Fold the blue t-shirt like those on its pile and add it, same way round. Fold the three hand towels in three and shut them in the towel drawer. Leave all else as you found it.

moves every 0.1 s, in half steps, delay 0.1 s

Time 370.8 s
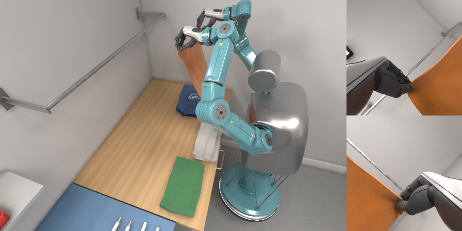C544 R531584498442578522427438528000t516536625i521549625m505548625e595617524 L505584444447578532567562460000t515459624i522450626m505453624e529610368

hold
R498500501
hold
hold
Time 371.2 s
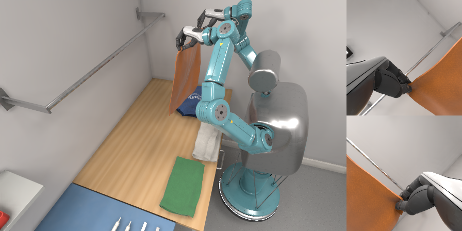C544 R531584498442579522426438528000t516536625i521549625m505548625e595617524 L505584444447579532568561460000t515459624i522450626m505453624e529610368

R500498500
hold
L500498500
hold
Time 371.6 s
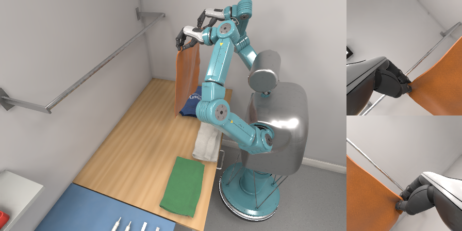C544 R531583498442579522426438528000t516536625i521549625m505548624e595617524 L505584444447579532568562460000t515459624i522450626m505453624e530610368

hold
hold
hold
hold
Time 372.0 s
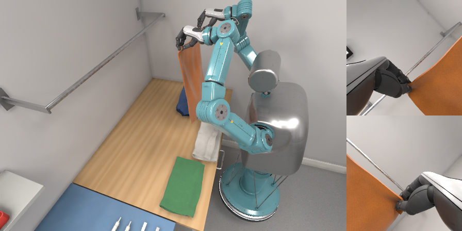C544 R531583498442579522426438528000t516536625i521549625m505548624e595617524 L505583444447579532568562460000t515459624i522450626m505453624e530610368

hold
B501501501
B504509509
B508523522
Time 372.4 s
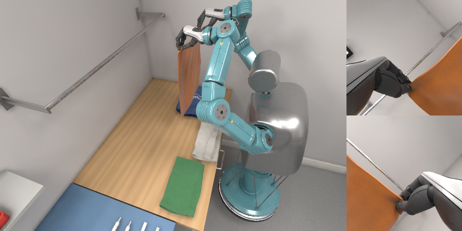C544 R530583497442579521426438527000t516536625i521549625m505548624e593617522 L504583443447579531568562460000t515459624i522450626m505453624e529610366

L492502493500500500500 B512536534
B514541538
B512535533
R504498505500502500500 B508521520
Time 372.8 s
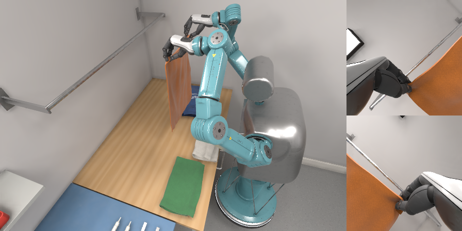C544 R508584471440579515423438519000t516536625i521549625m505548624e570617505 L488584415444579526572562468000t515459624i522450626m505453624e523610343

R508498510
hold
hold
hold
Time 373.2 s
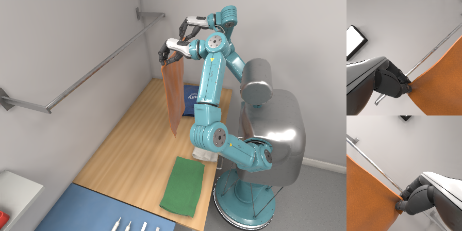C544 R508583471440579515424438519000t516536625i521549625m505548624e568617503 L488583414444579525572562468000t515459624i522450626m505453624e522610341

hold
hold
hold
hold
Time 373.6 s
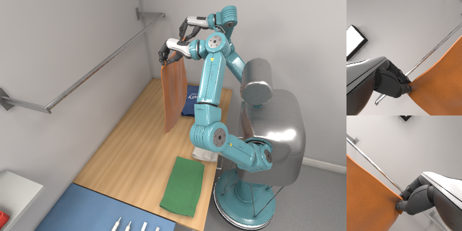C544 R507583470440579515424438519000t516536625i521549625m505548624e568617503 L488583413444579525572562468000t515459624i522450626m505453624e522610341

hold
hold
R492506503501500502500 L492506503501500502500
R483514506502500506500 L483514506502500506500
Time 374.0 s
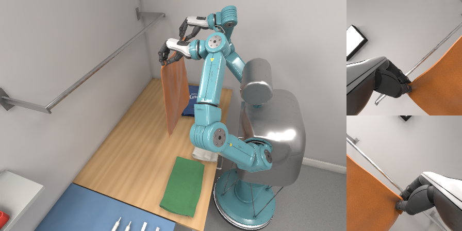C544 R507584470440579515424438518000t516536625i521549625m505548624e568617503 L488583413443579525572562468000t515459624i522450626m505453624e522610340

R475520508503500508500 L475520508503500508500
R472520509501500508500 L472520509504500507500
R472520509501500508500 L472522509505500509500
R470522510501500510500 L470522510503500509500
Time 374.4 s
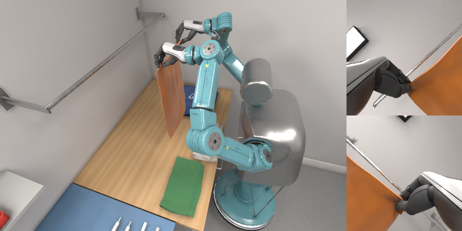C544 R501588472435574516428433518000t516536625i521549625m505548624e565623507 L481588415439574527568567470000t515459624i522450626m505453624e518615339

R466524511504500511500 L464524512503500509500
R462526513504500511500 L462526513506500511500
R460528513502500512500 L460528513506500513500
R458528514503500514500 L458528512506500513500
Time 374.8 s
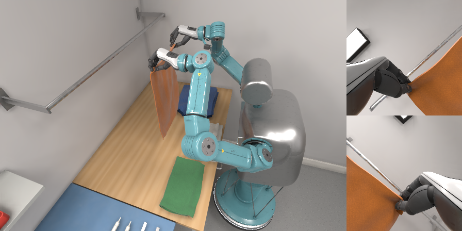C544 R493593475429568518434427516000t516536625i521549625m505548624e563630510 L473593418433568530562573472000t515459624i522450626m505453624e514621337

R457528516503500516500 L456528514506500513500e484528490
R455528517503500516500 L454528515507500515500
R454530515504500518500 L454530515508500516500
R453532516504500520500 L453532516508500518500
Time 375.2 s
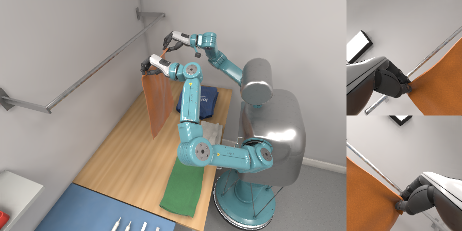C544 R483599478421558520443419514000t516536625i521549625m505548624e561639514 L463599421426559533554581476000t515459624i522450626m505453624e510628336

R451532516504500520500e499542517 L451532516508500518500
R451532516506498519500e498542513 L451530516508500518500
R451528516506498519500e494544508 L451528516508500518500
R449526519504500520500e493542504 L449526517508500518500
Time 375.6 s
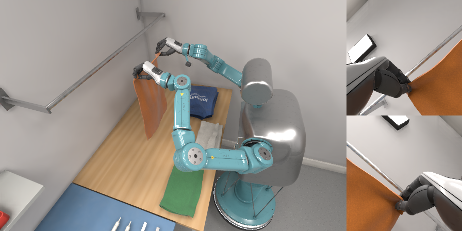C544 R472605482414546521455411511000t516536625i521549625m505548624e561649516 L452605425419546536542589481000t515459624i522450625m505453624e506637337

R449522519504500518500 L449522517508500518500
R451516516503500516500 L451516516508500516500
R453512516503500516500 L451514516507500515500
R453512516503500516500 L453512516506500513500e492522520
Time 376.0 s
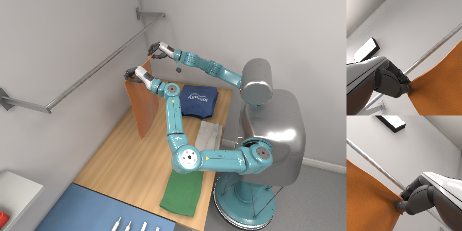C544 R462608485409536522465407509000t516536625i521549625m505548624e559654516 L442608429414536538533593486000t515459624i522450625m505453624e504643339

R454512515503500514500 L454510515504500513500e494518519
R456510514504500511500 L456508514504500511500
R458508514504500511500 L458510514505500509500
R460506513502500512500 L460506513506500511500
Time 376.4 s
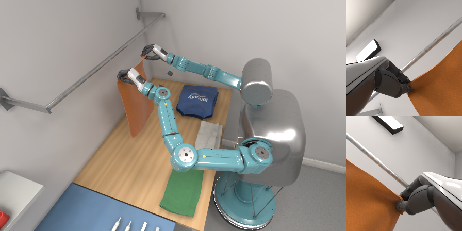C544 R452610489407527523474404506000t516536625i521549625m505548624e555659513 L432610432412527539525596489000t515459624i522450625m505453624e502647344

R464506512501500510500 L464506512503500509500
R468504511503500508500 L468504511503500509500
R472502511503500508500e488502483 L472502509505500509500
R475500508501500508500e491500484 L475502508
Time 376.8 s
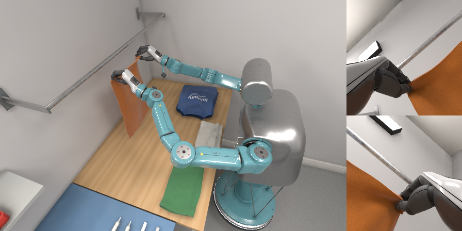C544 R443611492405519524481402505000t516536625i521549625m505548624e551662507 L424611435410519539517598492000t515459624i522450625m505453624e501652352

R485500505e492502488 L485502505501500504500
R496502501501500502500
R500500500
hold
